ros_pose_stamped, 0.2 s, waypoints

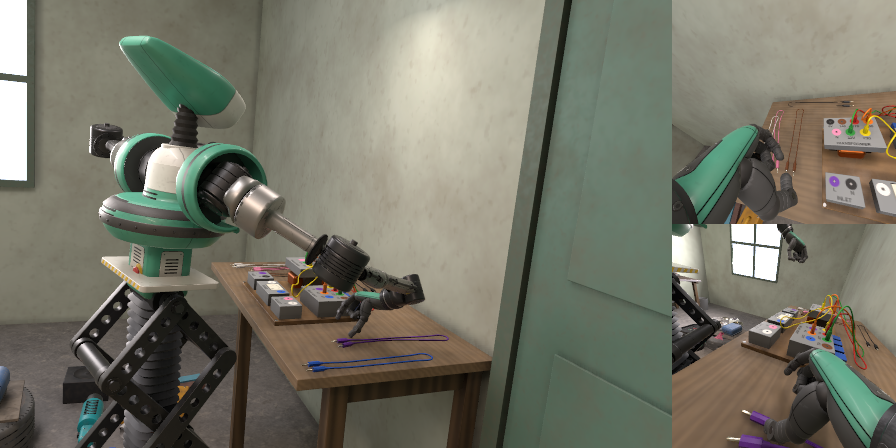R 415 -219 41, -43 30 -85, 24 95 22, 46, tips 15 5 123, 15 89 124, 7 44 74, -10 40 66, -21 39 59. L 429 355 273, 7 -29 -95, -97 -25 0, 10, tips 17 -29 106, 18 -65 108, 7 -43 74, -10 -40 66, -21 -39 60. Base. Camera -547 -1259 545, 64 75 -16, 77 -64 9
right_pose: {position: {x: 0.4150, y: -0.2190, z: 0.0411}, orientation: {x: -0.089, y: -0.957, z: -0.136, w: 0.239}}
right_gripper: {position: 0.0464}
right_thumb: {thumb_x: 0.0150, thumb_y: 0.0050, thumb_z: 0.1232}
right_index: {index_x: 0.0154, index_y: 0.0889, index_z: 0.1241}
right_middle: {middle_x: 0.0066, middle_y: 0.0440, middle_z: 0.0738}
right_ring: {ring_x: -0.0100, ring_y: 0.0403, ring_z: 0.0662}
right_little: {little_x: -0.0211, little_y: 0.0393, little_z: 0.0594}
left_pose: {position: {x: 0.4289, y: 0.3547, z: 0.2731}, orientation: {x: 0.782, y: -0.604, z: 0.121, w: 0.094}}
left_gripper: {position: 0.0099}
left_thumb: {thumb_x: 0.0172, thumb_y: -0.0292, thumb_z: 0.1062}
left_index: {index_x: 0.0175, index_y: -0.0648, index_z: 0.1076}
left_middle: {middle_x: 0.0065, middle_y: -0.0434, middle_z: 0.0742}
left_ring: {ring_x: -0.0098, ring_y: -0.0400, ring_z: 0.0661}
left_little: {little_x: -0.0213, little_y: -0.0392, little_z: 0.0599}
base: {forward: 0.0000, left: 0.0000, turn_left: 0.000}

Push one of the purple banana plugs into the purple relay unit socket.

right_pose: {position: {x: 0.4153, y: -0.2194, z: 0.0415}, orientation: {x: -0.091, y: -0.957, z: -0.136, w: 0.238}}
right_gripper: {position: 0.0473}
right_thumb: {thumb_x: 0.0155, thumb_y: 0.0040, thumb_z: 0.1233}
right_middle: {middle_x: 0.0066, middle_y: 0.0438, middle_z: 0.0731}
right_ring: {ring_x: -0.0100, ring_y: 0.0404, ring_z: 0.0660}
right_little: {little_x: -0.0216, little_y: 0.0393, little_z: 0.0595}
left_pose: {position: {x: 0.4288, y: 0.3546, z: 0.2730}, orientation: {x: 0.782, y: -0.604, z: 0.120, w: 0.095}}
left_thumb: {thumb_x: 0.0167, thumb_y: -0.0285, thumb_z: 0.1065}
left_index: {index_x: 0.0172, index_y: -0.0653, index_z: 0.1076}
left_middle: {middle_x: 0.0065, middle_y: -0.0434, middle_z: 0.0737}
left_ring: {ring_x: -0.0098, ring_y: -0.0399, ring_z: 0.0661}
left_little: {little_x: -0.0212, little_y: -0.0392, little_z: 0.0594}
base: {forward: 0.0000, left: -0.0001, turn_left: 0.000}
